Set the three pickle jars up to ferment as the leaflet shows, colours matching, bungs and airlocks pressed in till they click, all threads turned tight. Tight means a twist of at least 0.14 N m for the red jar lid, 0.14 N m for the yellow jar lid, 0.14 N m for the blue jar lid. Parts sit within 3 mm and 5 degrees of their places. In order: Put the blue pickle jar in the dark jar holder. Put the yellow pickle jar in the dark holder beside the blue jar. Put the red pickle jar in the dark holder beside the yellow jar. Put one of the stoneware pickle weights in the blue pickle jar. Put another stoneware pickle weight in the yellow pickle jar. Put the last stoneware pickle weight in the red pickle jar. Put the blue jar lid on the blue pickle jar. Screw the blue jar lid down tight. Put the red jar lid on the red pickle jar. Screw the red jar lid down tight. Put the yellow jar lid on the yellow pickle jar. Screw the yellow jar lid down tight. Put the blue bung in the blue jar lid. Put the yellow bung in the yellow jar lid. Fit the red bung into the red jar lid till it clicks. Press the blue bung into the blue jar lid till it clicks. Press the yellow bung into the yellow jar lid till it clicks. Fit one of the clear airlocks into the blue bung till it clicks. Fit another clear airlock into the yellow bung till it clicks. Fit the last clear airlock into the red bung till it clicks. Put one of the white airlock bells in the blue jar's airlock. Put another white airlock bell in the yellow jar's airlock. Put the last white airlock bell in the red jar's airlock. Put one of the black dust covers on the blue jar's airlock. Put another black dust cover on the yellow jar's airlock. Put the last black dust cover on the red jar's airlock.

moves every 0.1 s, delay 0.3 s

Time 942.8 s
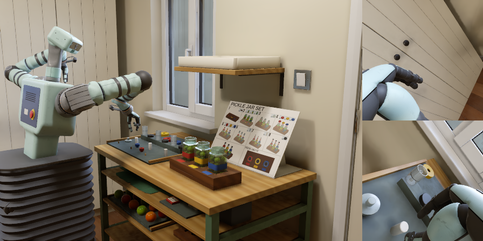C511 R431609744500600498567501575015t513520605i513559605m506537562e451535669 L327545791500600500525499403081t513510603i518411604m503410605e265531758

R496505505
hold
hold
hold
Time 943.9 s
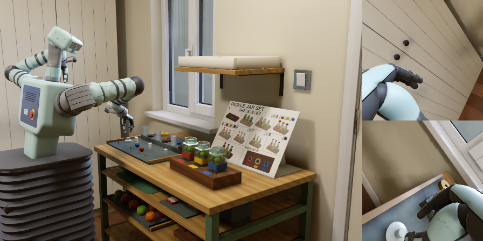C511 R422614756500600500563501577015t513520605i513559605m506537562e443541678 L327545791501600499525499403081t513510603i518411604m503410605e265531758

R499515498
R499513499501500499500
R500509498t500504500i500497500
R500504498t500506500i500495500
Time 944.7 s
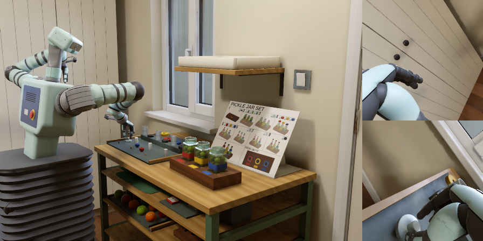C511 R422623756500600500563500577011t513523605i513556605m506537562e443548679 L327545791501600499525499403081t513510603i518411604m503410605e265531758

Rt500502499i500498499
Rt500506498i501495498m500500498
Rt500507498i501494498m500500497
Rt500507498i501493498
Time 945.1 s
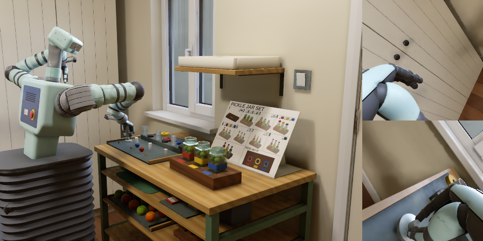C511 R422623756500600500563500577004t513528605i513552606m506537562e443548679 L327545791501600499525499403081t513510603i518411604m503410605e265531758

Rt501507498m500500497
hold
Rm500500497
R500497499
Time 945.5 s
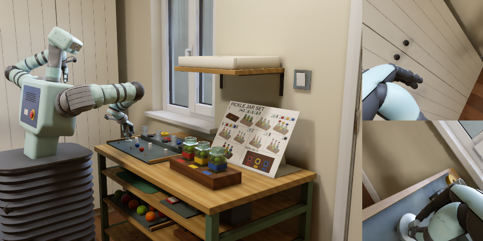C511 R422623756500600500563500577002t513529605i513551605m506537560e443548679 L327545791501600499525499403081t513510603i518411604m503410605e265531758

R500490498
R501483496m500500498
R506475490500501500500
R512470483500502501500
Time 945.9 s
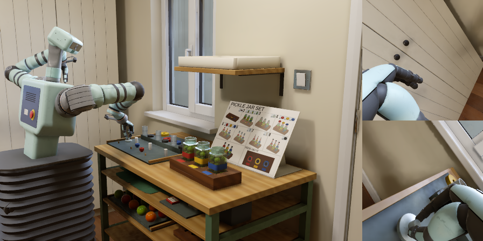C511 R422622756500600500563500577002t513529604i513551605m506537557e443547679 L327545791501600499525499403081t513510603i518411604m503410605e265531758

R520469471500504501500
R527472460499507500500
R532477454499510500500e525480463
R535481452500512500500
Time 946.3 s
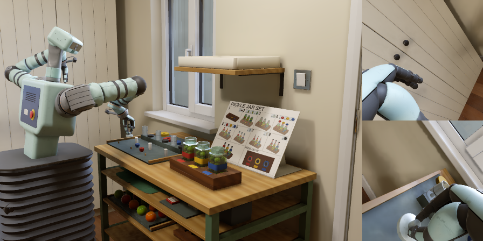C511 R425613752500600501565499576002t513529604i513551605m506537555e447540675 L327545791501600499525499403081t513510603i518411604m503410605e265531758

R535485451499514500500
R535486451499516500500
R536486450499517500500
R536487450499518500500
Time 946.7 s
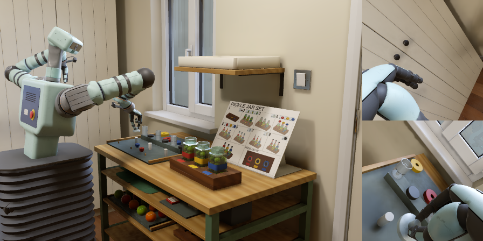C511 R438603733500600501575499567002t513529604i513551605m506537555e458530658 L327545791501600499525499403081t513510603i518411604m503410605e265532758

R535487449499520500500
R535486450499520500500
R536487450499520500500
R536487450499521500500
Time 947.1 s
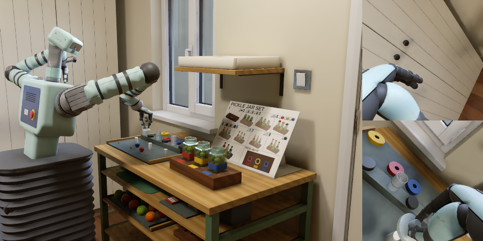C511 R454597711500600501589500546002t513529604i513551605m506537555e464524638 L327545791501600499525499403081t513510603i518411604m503410605e265532758

R535486449499520500500
R535486450499519500500
R535487450499518500500
R536487450499517499500
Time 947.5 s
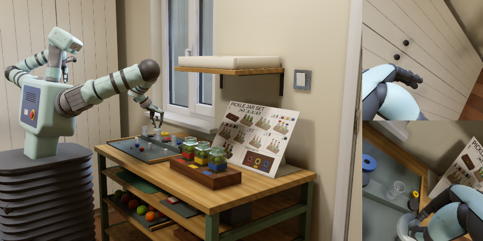C511 R470592689500600501599500517002t513529604i513551605m506537555e465520618 L327545791501600499525499403081t513510603i518411604m503410605e265532758

R536487450499516499500
R535487450499514500500
R535489450499511500500
R534493452499509499500
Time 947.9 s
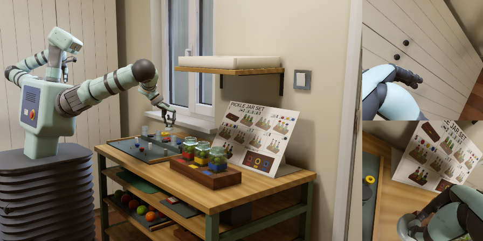C511 R485586668500600501599500490002t513529604i513551605m506537555e461520598 L327545791501600499525499403081t513510603i518411604m503410605e265532758

R529499459499506499500
R522504467499503499500
R514508479
R507510490500501500500
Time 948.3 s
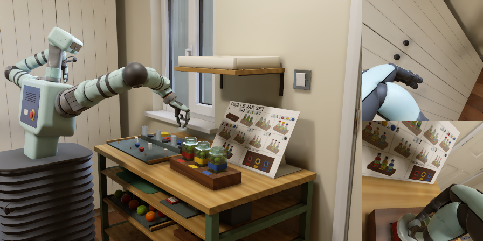C511 R501582646499600501596501472002t513529604i513551605m506537555e455523582 L327545791501600499525499403081t513510603i518411604m503410605e265532758

R502507496
hold
R499498499500500499500
hold
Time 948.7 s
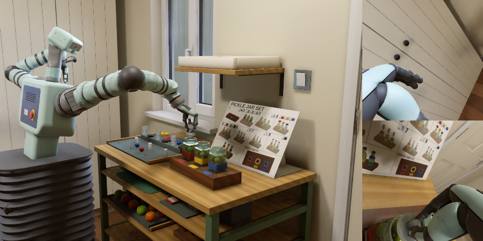C511 R508586636499600500595501470002t513529604i513551605m506537555e453525578 L327545791500600500525499403081t513510603i518411604m503410605e265532758

R499499499
R498500499
R498501499
R499502499
